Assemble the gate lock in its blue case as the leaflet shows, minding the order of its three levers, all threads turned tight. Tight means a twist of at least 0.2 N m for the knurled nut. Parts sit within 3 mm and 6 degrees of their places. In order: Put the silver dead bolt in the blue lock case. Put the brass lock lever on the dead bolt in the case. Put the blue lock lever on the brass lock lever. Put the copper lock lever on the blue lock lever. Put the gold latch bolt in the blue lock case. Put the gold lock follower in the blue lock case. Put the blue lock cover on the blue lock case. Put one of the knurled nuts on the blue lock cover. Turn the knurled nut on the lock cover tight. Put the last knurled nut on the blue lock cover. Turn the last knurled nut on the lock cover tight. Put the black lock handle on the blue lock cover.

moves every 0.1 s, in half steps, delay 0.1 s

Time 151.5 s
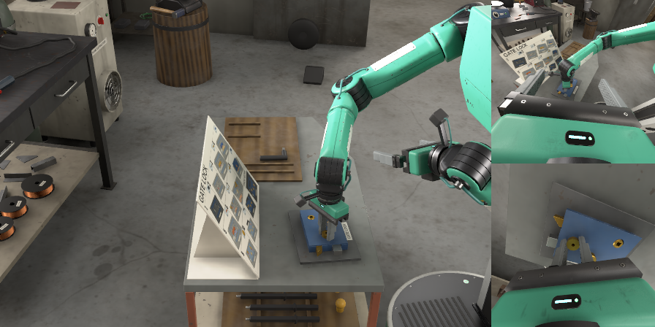C534 R552776575500600500452500588023e579711664 L581675528461537584591504541110e675710463

R503496501499560498500
R503496501500550500500
R503496501500548500500
R503496501499548498500
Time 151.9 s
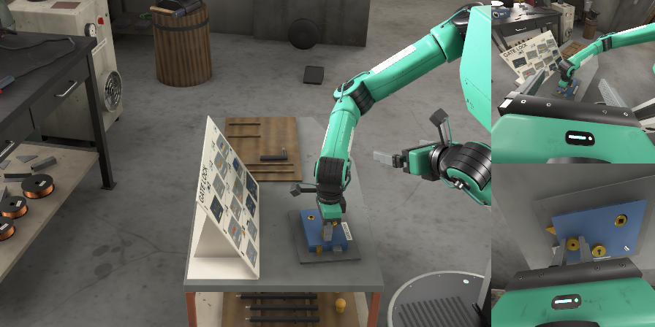C534 R552776575500600500497500600023e581715663 L581675528461537584591504541110e675710463

R503496501499546498500
R503496501500532500500
R503496501500514500500
hold
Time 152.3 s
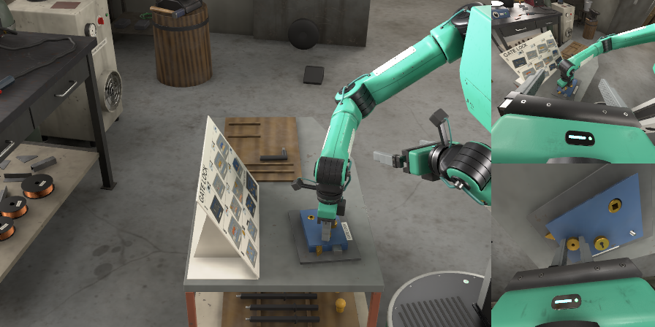C534 R552776575500600500524500597023e582717663 L581675528461537584591504541110e675710463

hold
R502496499500502500511
hold
hold
hold
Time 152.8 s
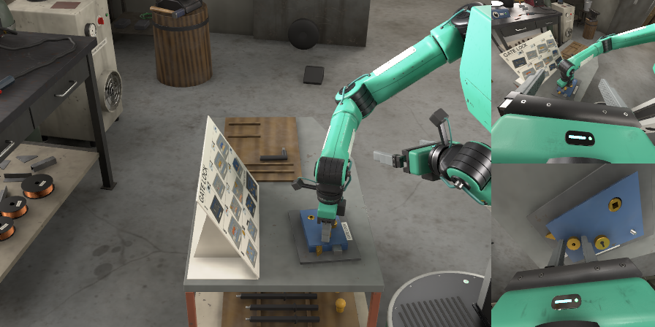C534 R552776575500600500524500597034e582717662 L581675528461537584591504541110e675710463

R503490505
R505468506
R518452514496498500506
R549454536488496503500e503514565
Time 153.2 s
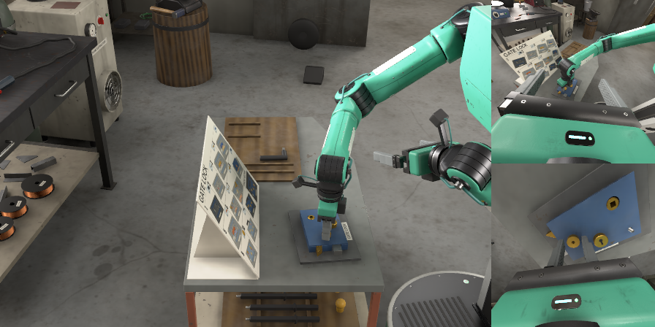C534 R552773575500600500525500597034e582716663 L581675528461537584591504541110e675710463

R574464560476492510500
R581476574457486517500
R576486583443480526500
R563492592440472536500
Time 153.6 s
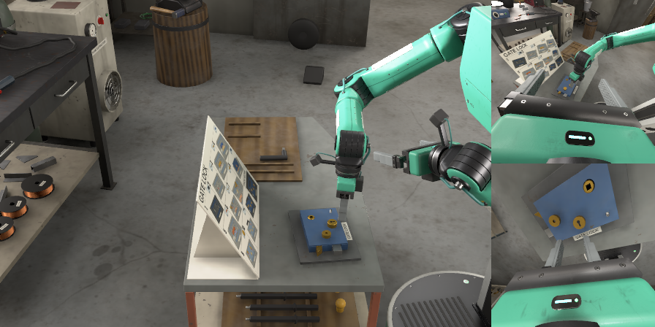C534 R565765586492598481518520596040e586721688 L581675528461537584591504541110e675710463

R541492602450462547500
R511494613479454553500
R477498616505452555500e546430625
R442502609521454557500e520420590
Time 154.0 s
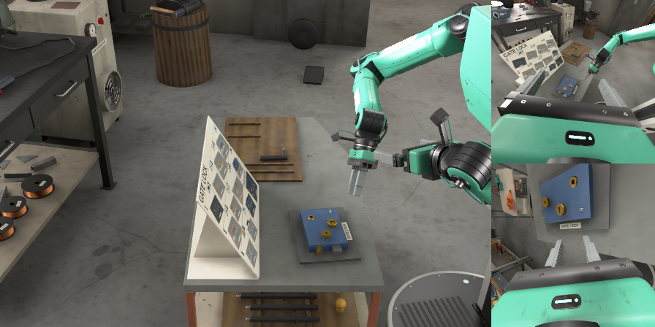C534 R574763608474580447479549584040e604720728 L582675529461537584591504541110e675710463

R420502600529456550500e503422561
R405500589530458539500e490426538
R398500579529460528500e479430521
R397500571524462517500
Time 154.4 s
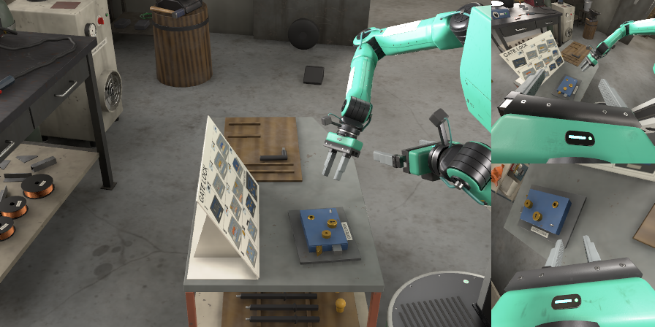C534 R557763630462578451437518576040e606703744 L581675528461537584591504541110e675710463

R395502563519462506500
R393502559512460501500
R391502554505460497500
R391502549501462497500
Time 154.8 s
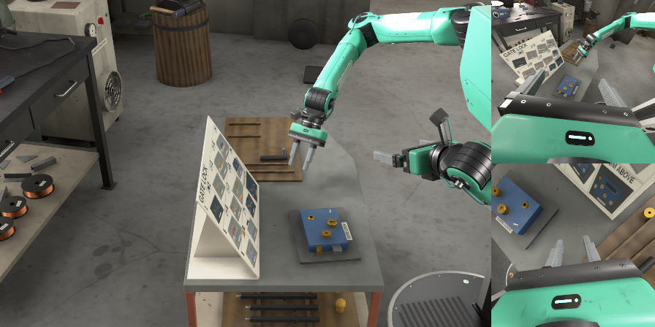C534 R533764645471583452417503556040e600691744 L581675528461537584591504541110e675710463

R391504547497464499500
R391508545496466502500
R394512543497470504500
R402518537499474507500
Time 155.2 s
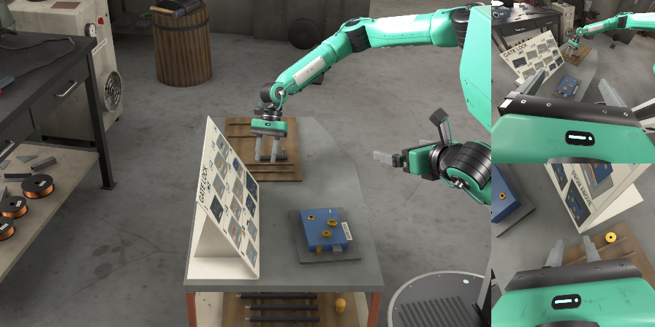C534 R508765656486583445405505531040e591693733 L581675529461537584591504541110e675710463

R415524531500480509500
R447532519501488506500
R480536510
R497524504
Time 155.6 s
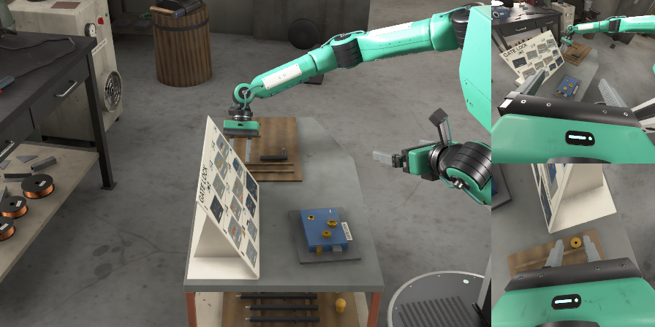C534 R490771662492581442401501515040e582699714 L581675528461537584591504541110e675710463

R501508502501500502500
hold
hold
R506512495
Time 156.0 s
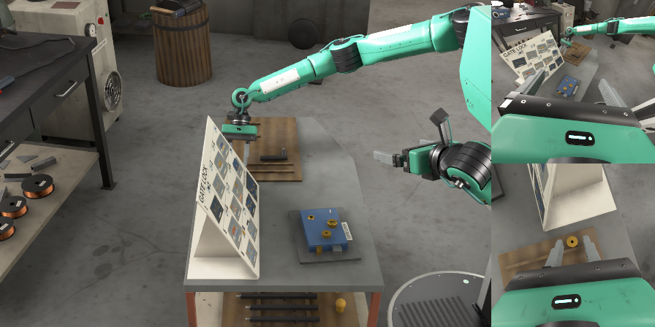C534 R489774663492582443401500515040e581700712 L581675528461537584591504541110e675710463

R509526491
R506528490
R503522492501500502500
R502512495
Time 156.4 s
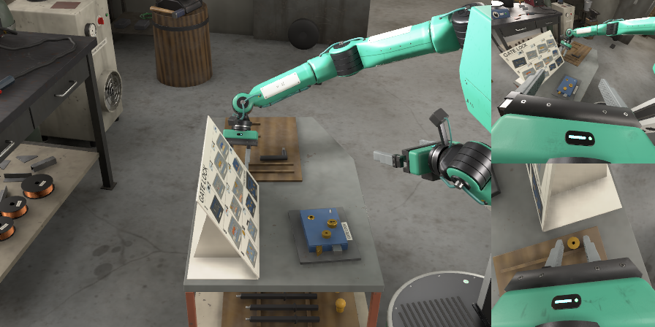C534 R490779661492582443401501515040e581703709 L581675528461537584591504541110e675710463

hold
hold
R504498503500500500474
hold
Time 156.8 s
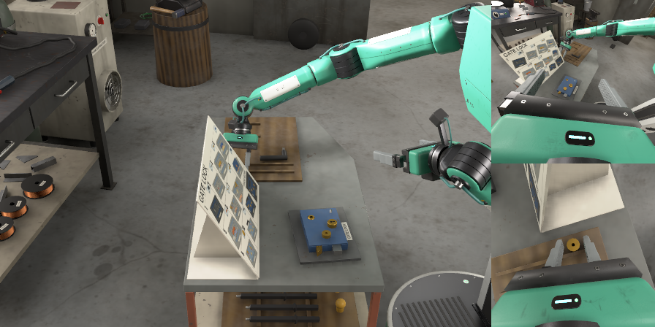C534 R490781660491582443401500515040e581703708 L581675528461537584591504541110e675710463

hold
hold
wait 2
R503474501
R510454497
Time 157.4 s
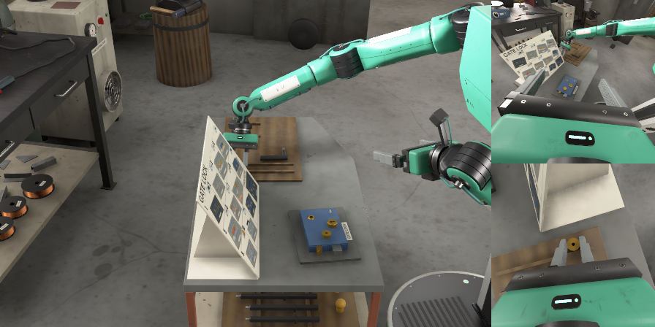C534 R490781661491582443401500515025e581703708 L581675528461537584591504541110e675710463

R541452493
R579462484
R605470477
R616476472
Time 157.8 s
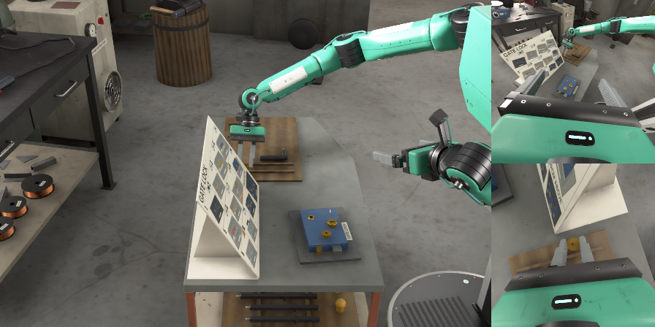C534 R499772658491582444401499515025e586699723 L581675528461537584591504541110e675710463

R621480470
R622484467
R621486465e534480546
R620488463e529480537
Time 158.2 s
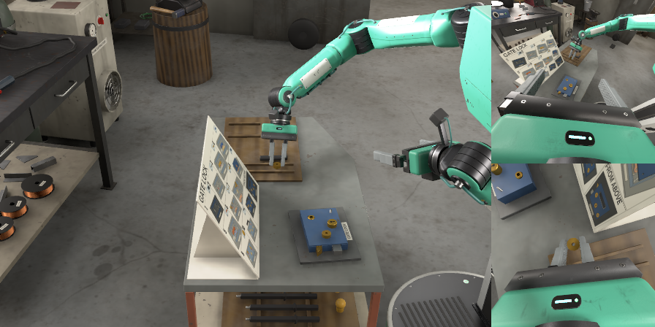C534 R524768652490582444401499515025e597695740 L581675528461537584591504541110e675710463

R619488461499500498500
R620488459
R616488454
R613490449
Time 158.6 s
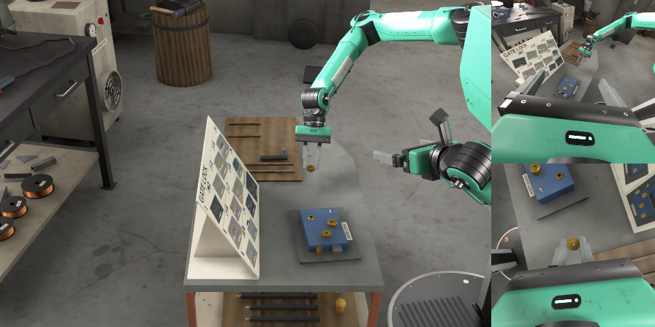C534 R550766643491582444401499516025e604691747 L581675528461537584591504541110e675710463

R607488441
R600486431
R574486415
R536484400e445538429
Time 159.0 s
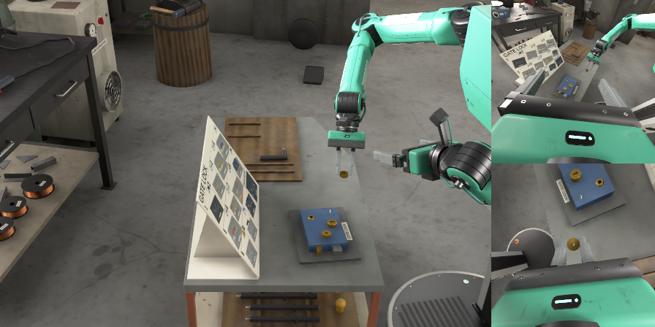C534 R574763629491582443401499515025e605695746 L581675528461537584591504541110e675710463

R483490401
R434498415
R414510433
R415522450
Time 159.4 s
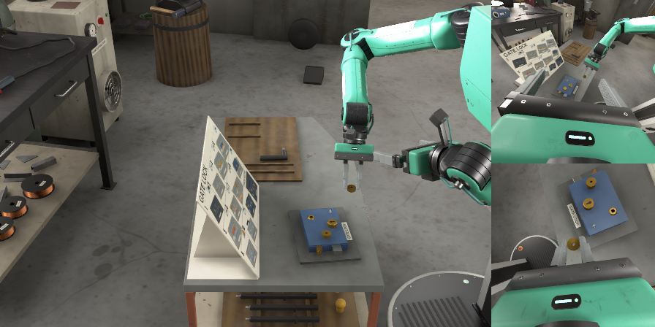C534 R571762608491582443401500515025e592702729 L581675528461537584591504541110e675710463

R445530474
R479534494
R497524504
hold
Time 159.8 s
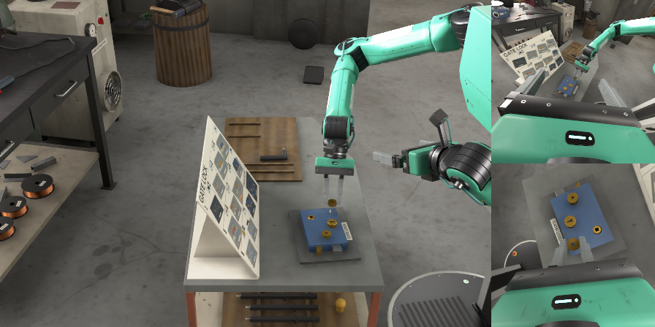C534 R559769601491582443401500515025e588705720 L581675528461537584591504541110e675710463

hold
hold
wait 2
R503498505
hold
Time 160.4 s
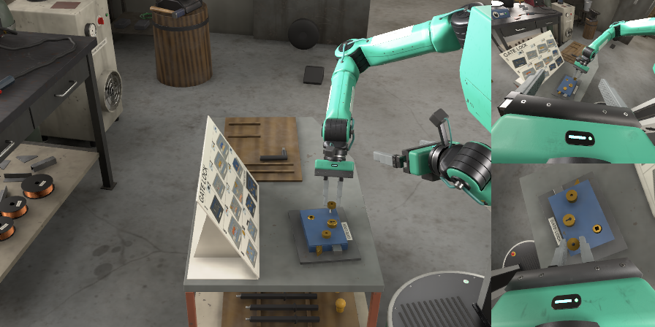C534 R558770601491582443401500515025e588706720 L581675528461537584591504541110e675710463

hold
R501498502
hold
R501500502
R501502502
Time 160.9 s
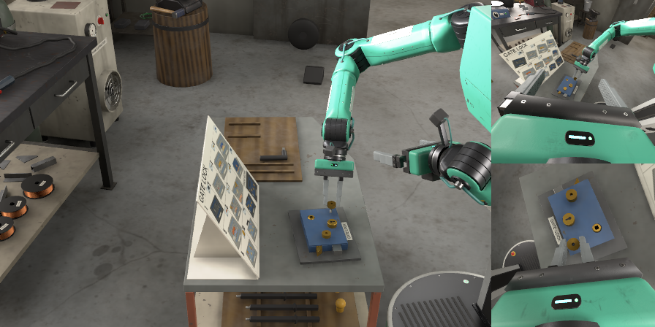C534 R558770602491582443401500515025e588706720 L581675528461537584591504541110e675710463

R501506502
R501508502
R501506502
R501504502
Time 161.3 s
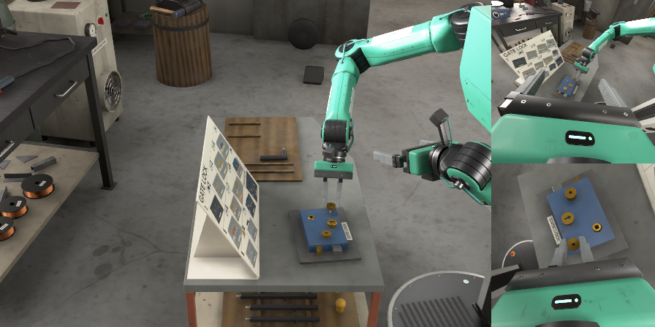C534 R558771602491582443401500515025e588706720 L581675528461537584591504541110e675710463

R501504502e496496495
R503506501
R503508501
R501508502
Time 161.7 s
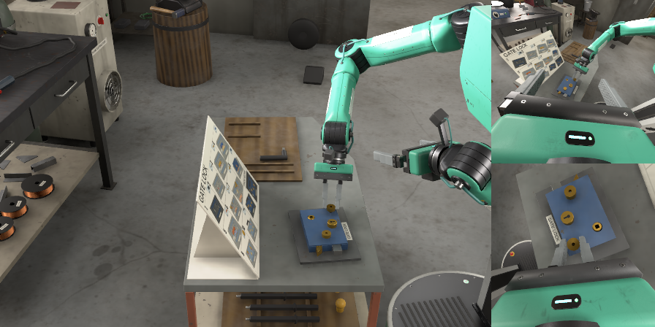C534 R558773602491582443401500515025e588706719 L581675528461537584591504541110e675710463

hold
hold
hold
R501498502
hold
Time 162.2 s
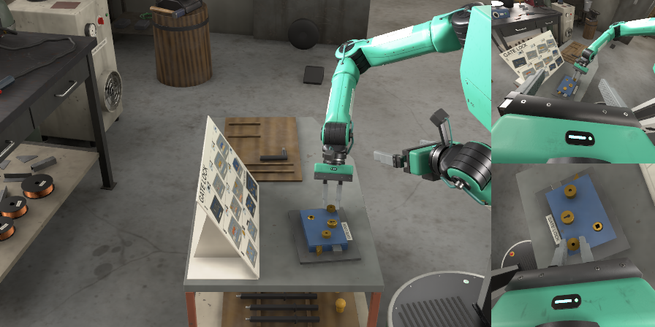C534 R558773602491582443401500515025e588706719 L581675528461537584591504541110e675710463

hold
hold
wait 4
R503498501500500500519
hold
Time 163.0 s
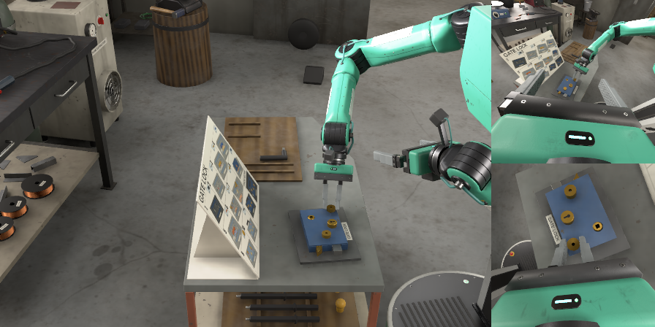C534 R558773602491582443401500515025e588706719 L581675528461537584591504541110e675710463

hold
hold
R502498504501498502500
R502500504506488508500
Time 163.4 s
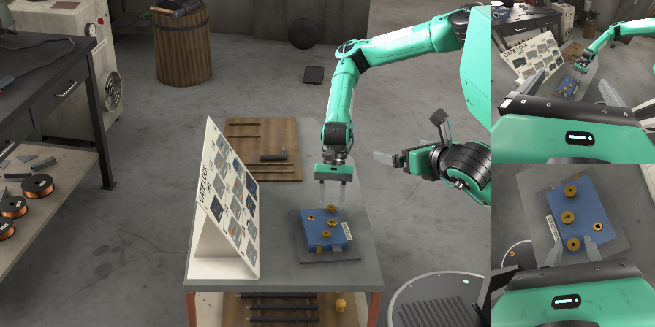C534 R558773601491582443401500515044e588706719 L581675528461537584591504541110e675710463

R501500502512474516500
R501498502522456523500
R502498504534440528500
R502500504540428527500
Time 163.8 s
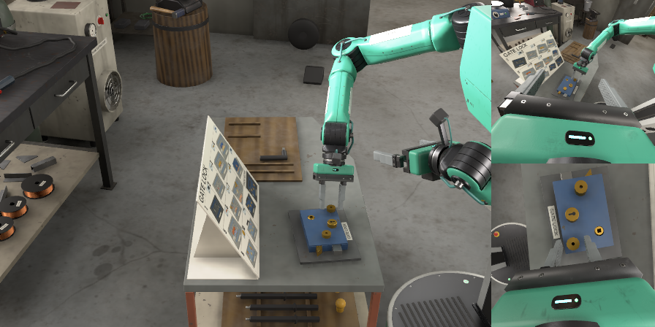C534 R558773602493588453402486488044e584703716 L581675528461537584591504541110e675710463

R501502506544422525500
R501500506541416520500
R503500505540412514500
R503500505536410509500
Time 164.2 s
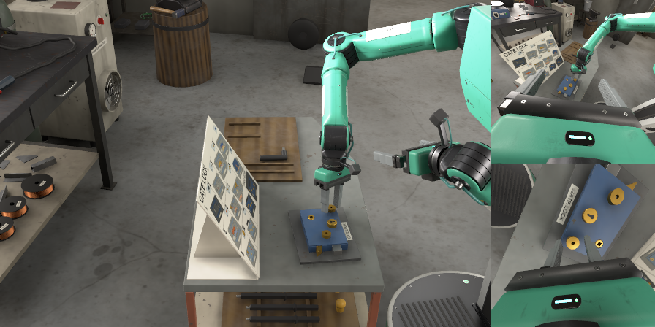C534 R558774602497597477425482436044e575693703 L581675528461537584591504541110e675710463

R502500504528408506500e476466434
R502502504518406505500
R502502504510406502500
R502500504504412500500
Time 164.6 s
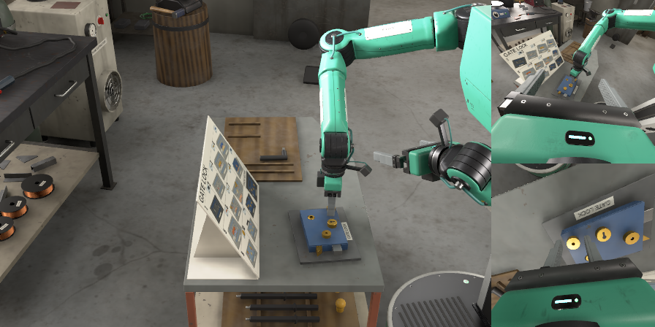C534 R558775603500600499496499400044e570685690 L581675528461537584591504541110e675710463

R502500504501424502500
R501500502500446500500
R503500501500466500500
R503500501500482500500
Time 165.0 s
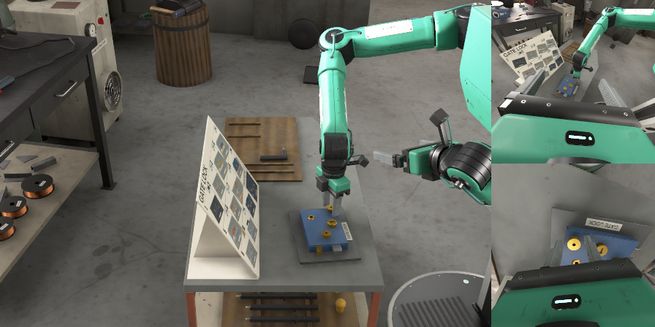C534 R558775603500600500545500411044e569683687 L581675528461537584591504541110e675710463

hold
hold
R501498502498468501490
R501498502498434501500
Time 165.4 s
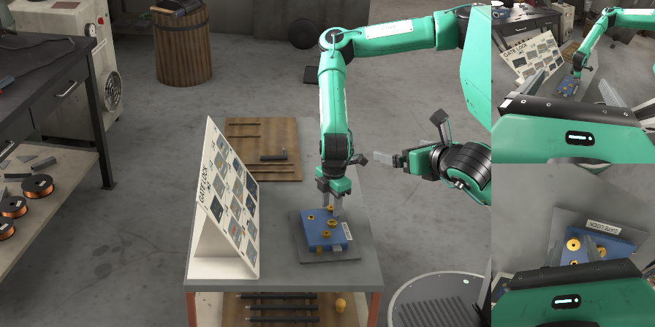C534 R558775603500600500552500415044e569683687 L581675528461537584591504541110e675710463

R501498502500422500500
R501498502500426500486
R501496502500456500500
R499498503500486500500
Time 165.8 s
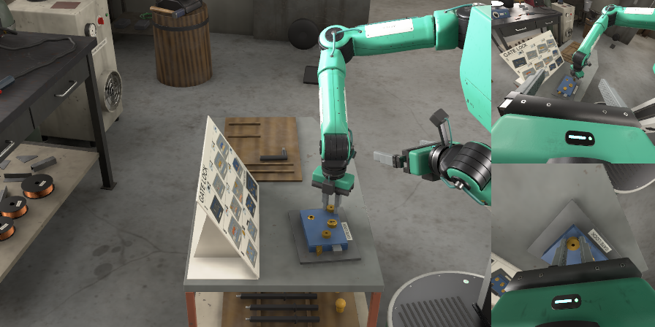C534 R558775602500600500589500454024e568681686 L581675528461537584591504541110e675710463

hold
R499498503500508500494
R499498503500546500500
R499498503501588502500e502506504
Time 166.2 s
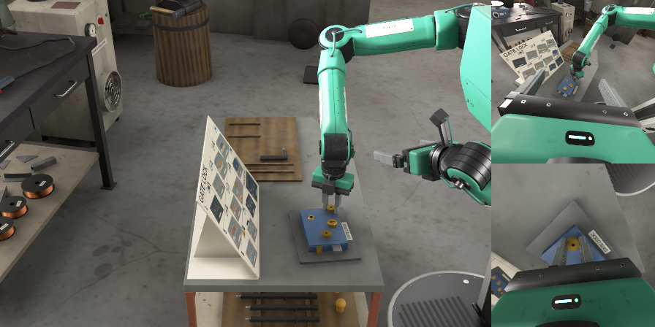C534 R558775602501600500587500450024e568681686 L581675528461537584591504541110e675710463

R499498503501608502500
R499498503500612500500
R499498503500612500500
R499498503501614502500
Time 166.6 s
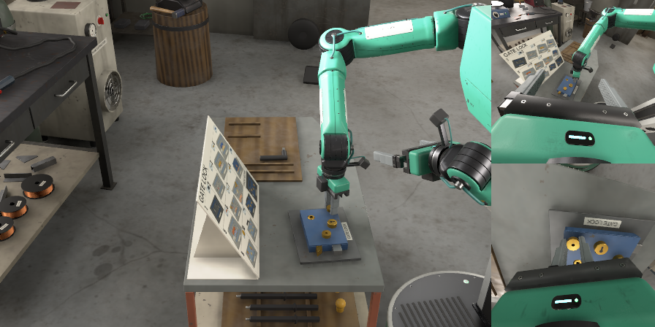C534 R558775602500600500525500403024e569683687 L581675528461537584591504541110e675710463

R499498503501614502500
R499498503500612500500
R499498503500612500500
R499496503502612499500e504516500
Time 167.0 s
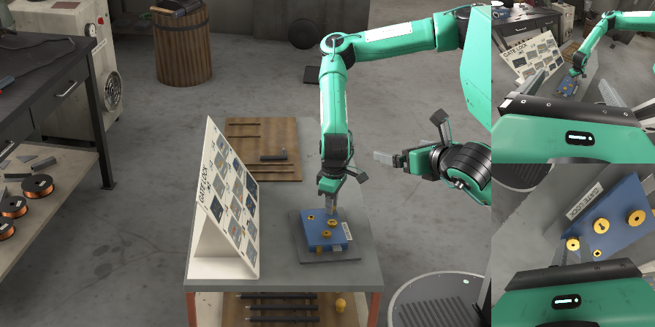C534 R558775603500600500444500417024e570688689 L581675528461537584591504541110e675710463

R499496503502612499500
R499496503501612502500
R499496503501610502500
R501496502500610500500
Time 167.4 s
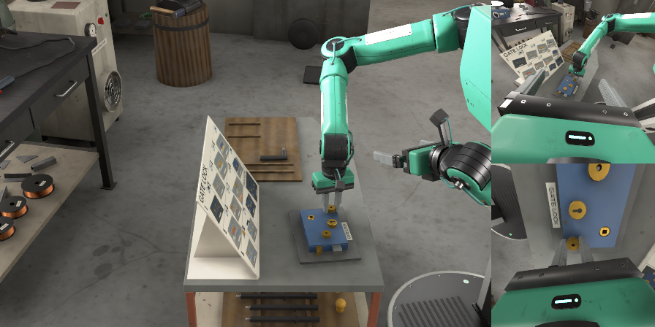C534 R558775603500600500401500488024e572692690 L581675528461537584591504541110e675710463

R501496502500610500500
R501496502502610499500
R501496502502610499500
R501496502500610500500e506518499
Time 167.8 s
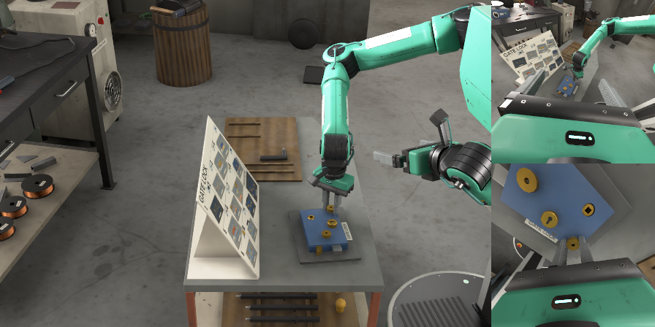C534 R558775603500600500425500567024e574697691 L581675528461537584591504541110e675710463

R501496502500610500500
R501496502500610500500
R501496502500610500500
R500496500500610500500
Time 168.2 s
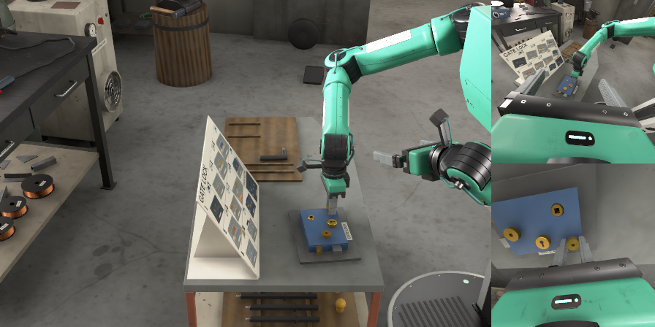C534 R558775603500600500501500600024e576702692 L581675528461537584591504541110e675710463

R500496500502610499500
R500496500502610499500
R500496500500610500500
R500496500500602500500
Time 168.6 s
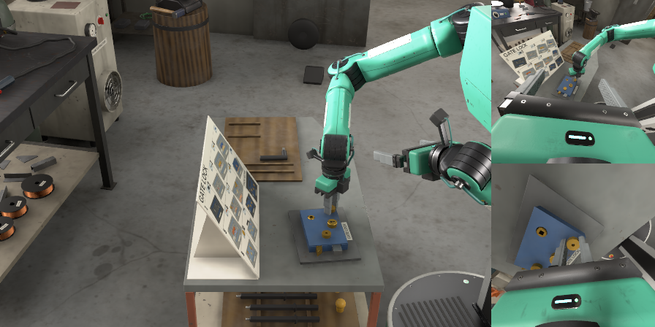C534 R558775603500600500575500566024e579709692 L581675528461537584591504541110e675710463

R500496500500564500500
hold
hold
hold
